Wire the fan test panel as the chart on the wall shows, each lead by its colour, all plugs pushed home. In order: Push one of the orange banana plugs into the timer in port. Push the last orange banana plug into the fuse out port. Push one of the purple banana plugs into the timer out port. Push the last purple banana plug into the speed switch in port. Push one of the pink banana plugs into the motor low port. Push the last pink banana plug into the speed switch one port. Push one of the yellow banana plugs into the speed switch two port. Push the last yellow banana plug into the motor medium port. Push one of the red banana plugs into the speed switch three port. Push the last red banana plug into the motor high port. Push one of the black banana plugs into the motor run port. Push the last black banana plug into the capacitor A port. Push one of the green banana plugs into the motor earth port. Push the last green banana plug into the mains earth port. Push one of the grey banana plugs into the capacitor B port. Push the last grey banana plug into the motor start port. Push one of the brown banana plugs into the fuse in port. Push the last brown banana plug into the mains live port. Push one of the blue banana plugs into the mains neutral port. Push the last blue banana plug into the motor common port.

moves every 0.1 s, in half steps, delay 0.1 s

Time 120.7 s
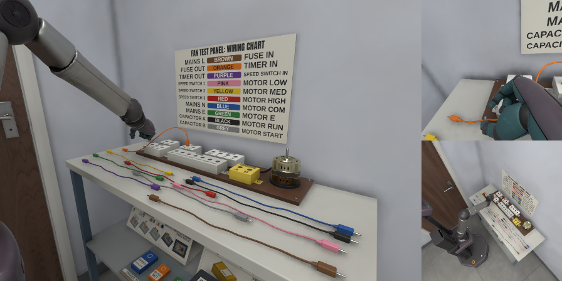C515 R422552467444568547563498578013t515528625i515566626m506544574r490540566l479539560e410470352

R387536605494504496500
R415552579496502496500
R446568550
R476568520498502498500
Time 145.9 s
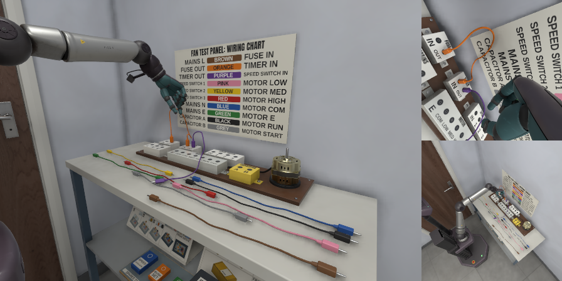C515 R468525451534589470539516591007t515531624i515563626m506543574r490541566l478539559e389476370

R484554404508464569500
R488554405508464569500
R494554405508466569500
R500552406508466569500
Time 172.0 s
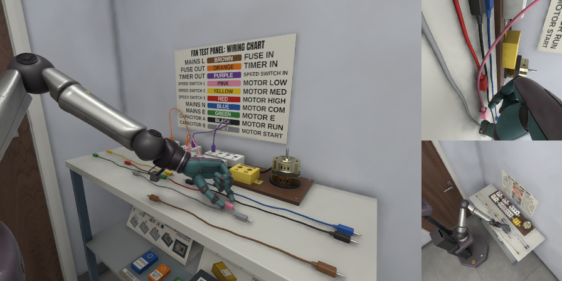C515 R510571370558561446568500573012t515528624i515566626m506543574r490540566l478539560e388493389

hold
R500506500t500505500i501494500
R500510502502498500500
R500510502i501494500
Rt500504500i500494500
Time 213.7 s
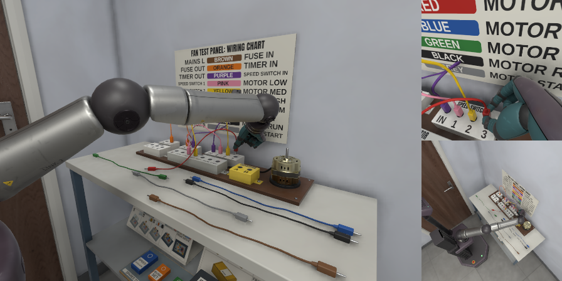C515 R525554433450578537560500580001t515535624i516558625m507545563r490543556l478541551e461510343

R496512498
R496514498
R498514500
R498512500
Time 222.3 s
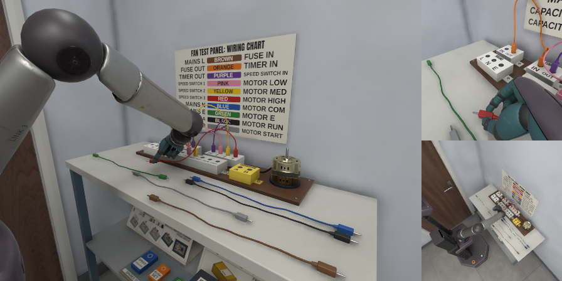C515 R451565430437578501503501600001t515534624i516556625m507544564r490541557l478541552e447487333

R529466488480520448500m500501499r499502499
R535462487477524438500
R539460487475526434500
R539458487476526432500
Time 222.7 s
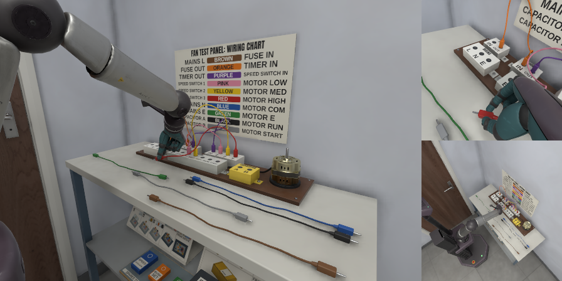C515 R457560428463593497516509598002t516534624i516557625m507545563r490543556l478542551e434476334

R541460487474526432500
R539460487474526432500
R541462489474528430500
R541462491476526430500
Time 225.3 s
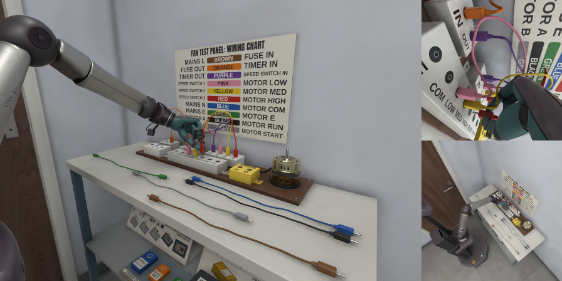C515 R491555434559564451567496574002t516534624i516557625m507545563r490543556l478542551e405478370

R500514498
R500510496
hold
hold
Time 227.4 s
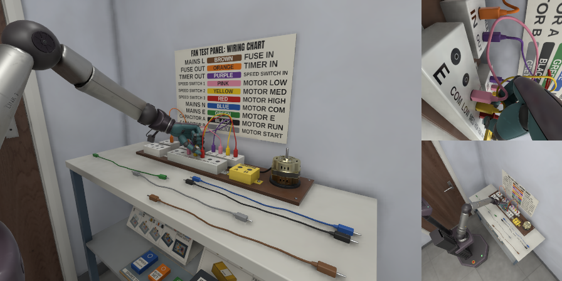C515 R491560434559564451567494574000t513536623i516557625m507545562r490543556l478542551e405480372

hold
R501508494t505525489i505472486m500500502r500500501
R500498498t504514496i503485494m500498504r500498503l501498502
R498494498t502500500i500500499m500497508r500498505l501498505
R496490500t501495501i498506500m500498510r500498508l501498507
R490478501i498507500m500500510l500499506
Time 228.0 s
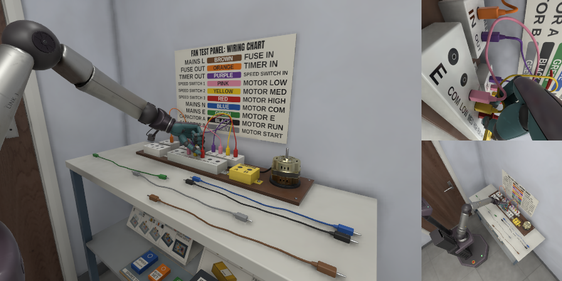C515 R491559434559564451567495574001t514534624i517557625m507544565r490541559l479540553e405480372

R482460502t501496500i499506500m499501508r500500504
R470438503502500502500t500499500i500502500m499501505r500500502
R462422503505498506500i500499500
R463430485518498522500m500500499
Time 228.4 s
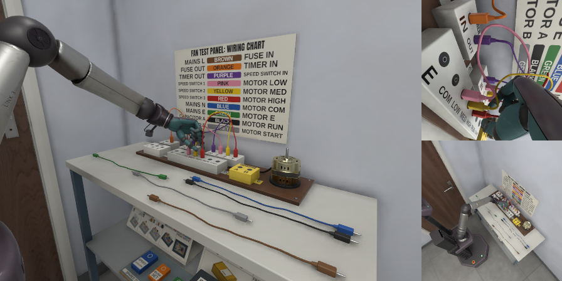C515 R488554435559564451567496574009t515530624i515564625m506544575r490540565l478539559e403478369

R471454463531496541500
R481484444542496554500
R487502437547496558500
R492514433549496558500
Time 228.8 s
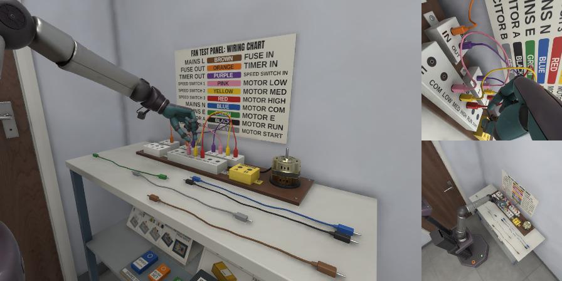C515 R483546431546580462566498575008t515531624i515563625m506544575r490540566l478539559e403470356

R496518433549496560500
R502518434549496558500
R508514434547496558500
R516512435547496556500
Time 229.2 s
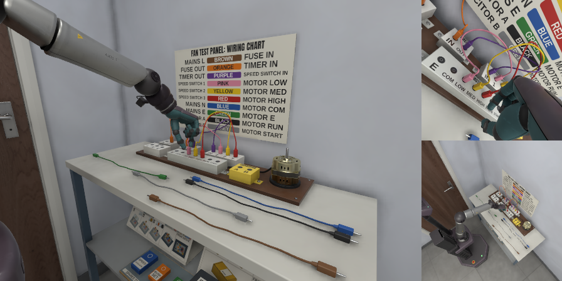C515 R480550421515598488565500576008t515531624i515563625m506544574r490540566l478539559e406466340

R519508437547496556500e569512418
R523508436549496558500
R525508436549496560500
R526514434551496561500
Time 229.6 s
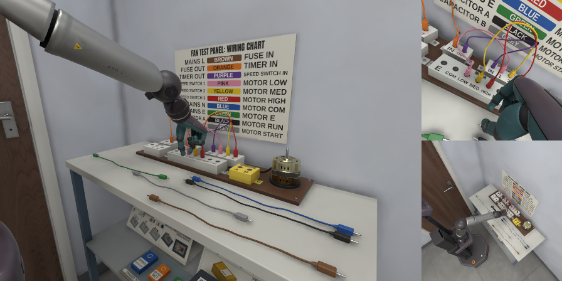C515 R482552412482597513563501578008t515531624i515563625m506544574r490540566l478539559e416467326

R523522436551494561500
R518542447542496548500
R513562463529498533500
R506568480517498517500
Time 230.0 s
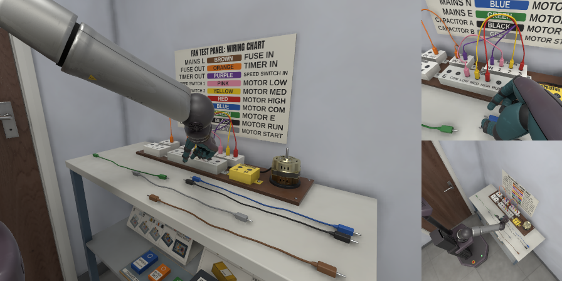C515 R485555402451579537561500579008t515531624i515563625m506544574r490540566l478539559e433475313

R501562490
R498546496
R498534498
R498520500
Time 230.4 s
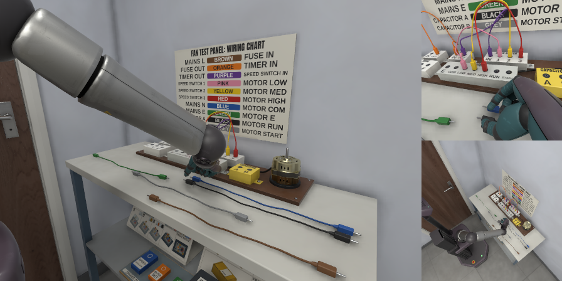C515 R485565400445572542560499580008t515531624i515563625m506544574r490540566l478539559e442483309

R498510500
hold
hold
R498498498
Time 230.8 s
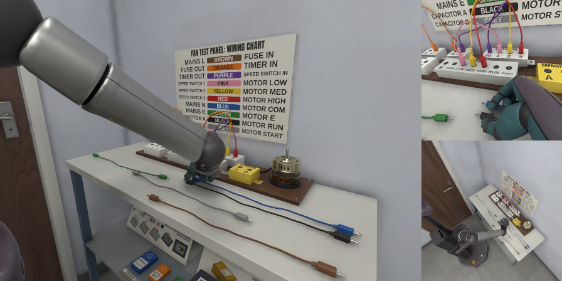C515 R485568400445572542560499580008t515531624i515563625m506544574r490540566l478539559e443484308

hold
R498500500
R500508502
R502516504500502502500
R502522504
R500522502
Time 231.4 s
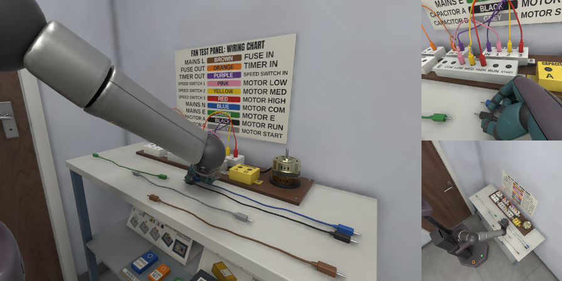C515 R486570401445572542561500580008t515531624i515563625m506544574r490540566l478539559e444485308

hold
R498506500
hold
hold
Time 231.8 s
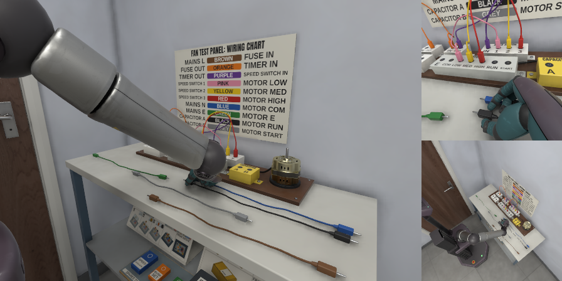C515 R486572401445572542561500579008t515531624i515563625m506544574r490540566l478539559e446486308

Rt500505500i500496500
hold
Ri501495500
hold
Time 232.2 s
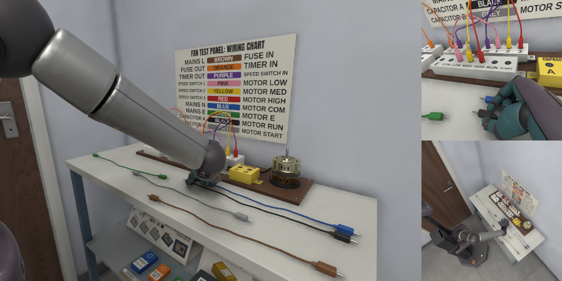C515 R486573401445572542561500579003t515534624i516560626m506543574r490540566l478539559e446486308

Rt501504499i501496499m500500499
Rt501509497i501492497m500500497r500500497l501501498
Rt501512496i501489496
Rm500500497r500500497l501501497
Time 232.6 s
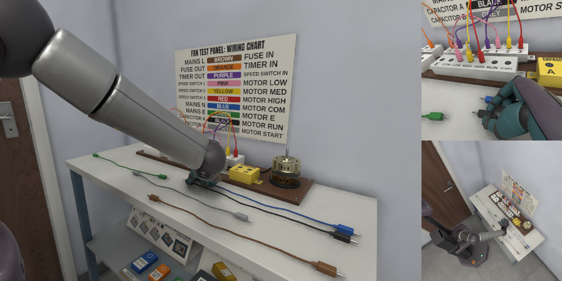C515 R486573401445572542561500579001t515535624i516558625m506544573r490540564l479539558e446486308

R498494498t501512496i502488496m500500497r500500497
R500484496m500500497l500500498
R504472494m500500497r500500497l500500498
R507458493
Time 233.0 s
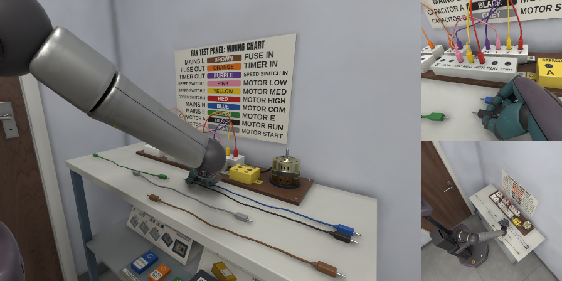C515 R486571401445572542561500579000t515536624i516558625m506544569r490540561l479540555e445486308

R507456493m500500497r500501497l500501498
R504468494
Rm500500497r500501498l500501498
R500494498
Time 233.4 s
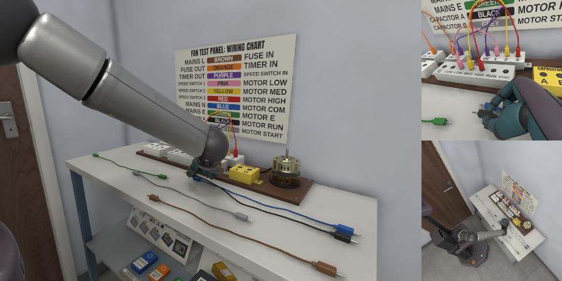C515 R487565400445572542561500579000t515536624i516558625m506544566r490541558l478541553e442483309

Rm500500497r500501498l500501498
hold
R496498500500500498500
R481488508493500489500m500501499r499502499
R460474523482500476500
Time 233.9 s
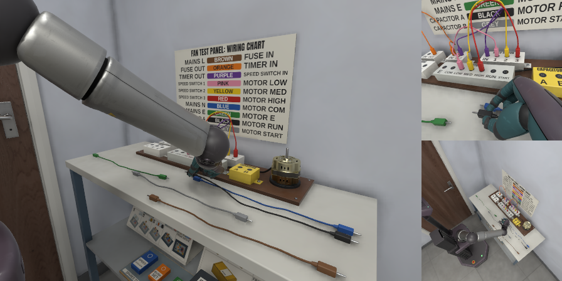C515 R487565400445572542561500579000t515536624i516558625m506544563r490542556l478542551e442483309

R435460539471500461500
R418452549464500451500
R409448555460502446500
R407448554459502444500
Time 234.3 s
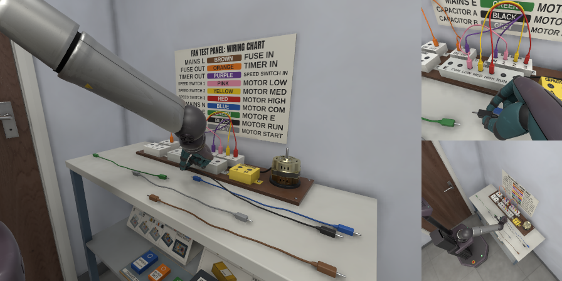C515 R479560405459586532561500579001t515536624i516558625m506545562r490543556l478542551e428472316

R421450554461502444500
R441452551461500444500
R484454549463500445500
R524460546463502445500
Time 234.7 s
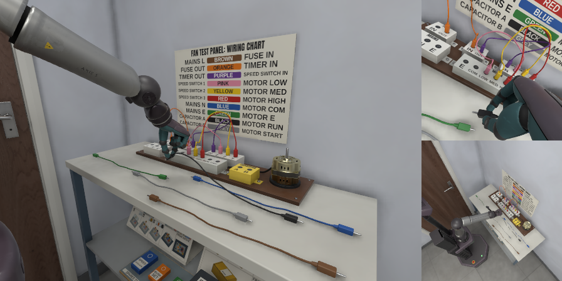C515 R468554412486598512561499579001t515536624i516558625m506545562r490543556l478542551e404463326

R561466543461502442500
R581472543459502442500
R591474542459502442500
R595476542459502442500
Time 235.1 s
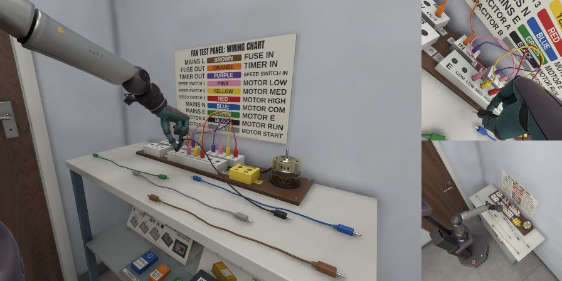C515 R473548419518598490561497579001t515536624i516558625m506545562r490543556l478542551e403464335

R595484540459502442500
R591498538461502442500
R572520528468502455500
R545544516480500470500
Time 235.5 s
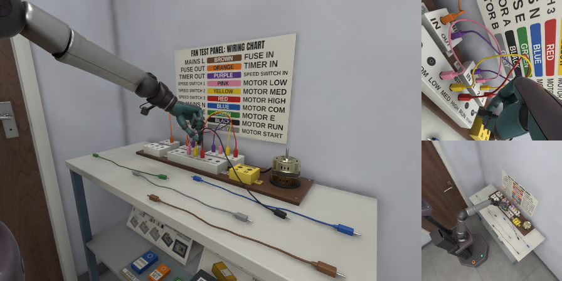C515 R492544426551579466561496579001t515536624i516558625m506545562r490543556l478542551e407469351

R522552504489500485500e517524542
R508550499
R502534496
hold
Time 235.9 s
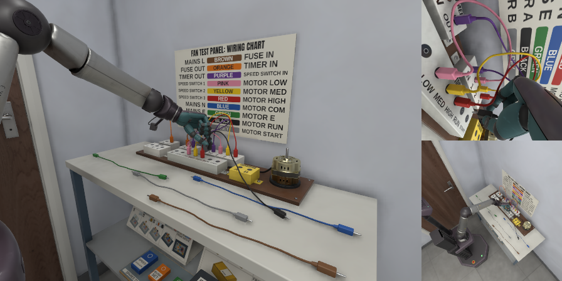C515 R498550429560568459560495580001t515536624i516558625m506545562r490543556l478542551e410473359

hold
hold
hold
hold
hold
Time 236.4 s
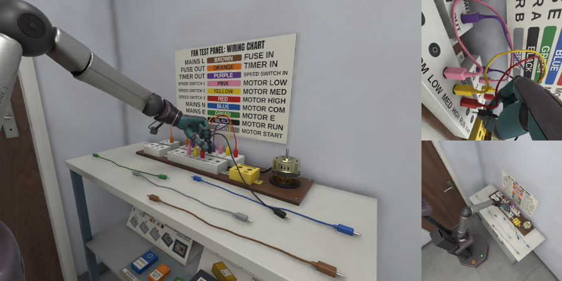C515 R498553429560568459560495580001t515536624i516558625m506545562r490543556l478542551e410474360

hold
R502500496
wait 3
R500502496
R500508496
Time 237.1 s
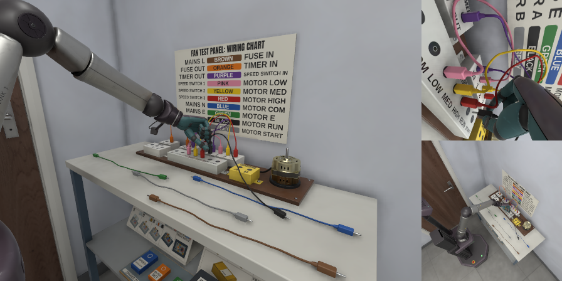C515 R498553428560568459560495580001t515536624i516558625m506545562r490543556l478542551e410474360

R500512496
R500514498
R500514498
R498514498
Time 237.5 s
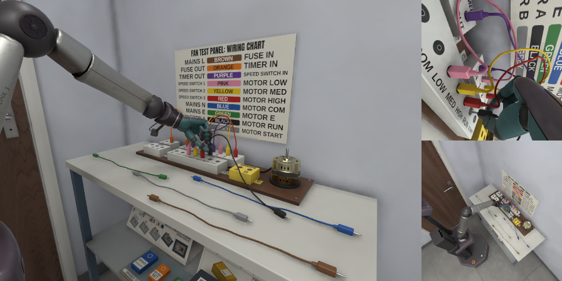C515 R498555428560568459560495580001t515536624i516558625m506545562r490543556l478542551e410475361

R498512498
hold
hold
hold
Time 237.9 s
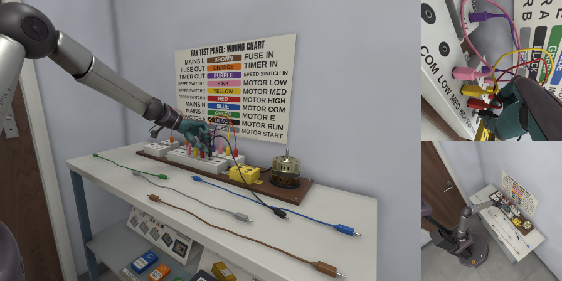C515 R498556429561568459560495580001t514536624i516558625m506545562r490543556l478542551e411475362

hold
hold
R501508494t503519493i504481492m500500501r500499501l500500501
R499510494t504528488i505472486
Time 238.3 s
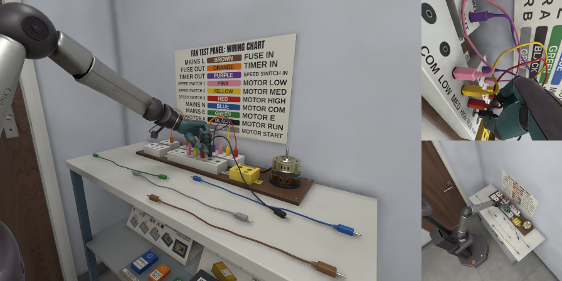C515 R498556429561568459560495580001t514536624i516558625m506545562r490543556l478542551e411475362

Rt505529487i505471485
R499508494t504528487i503471485r500501500l501500500
Rr500501499
hold
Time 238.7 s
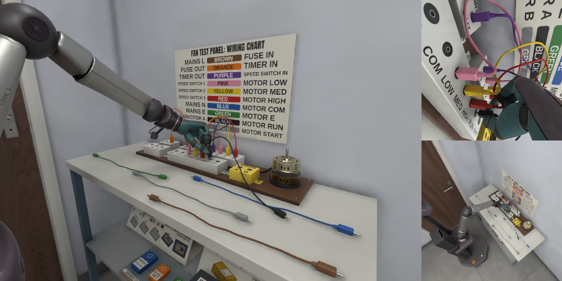C515 R498557429561568459560494580000t514537624i516558625m506545563r490542557l478542552e410475362

hold
R501510492
R499516490
R499520490
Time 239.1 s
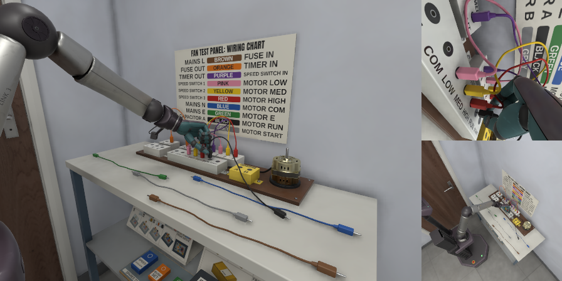C515 R498557428561568459560494580000t514537624i516558625m506545563r490543556l478542551e410475362

R499524490
R501528490
R501530490
hold
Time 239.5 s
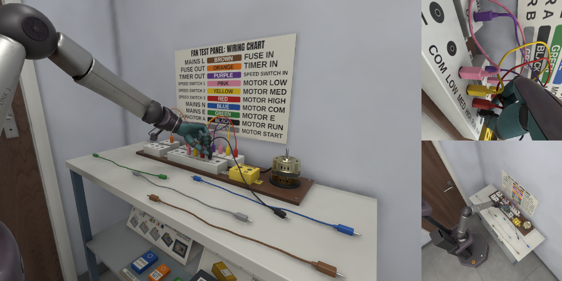C515 R498558428561568460560493580000t513538623i516558625m506545563r490543556l478542551e410475363

hold
R499520492
hold
hold
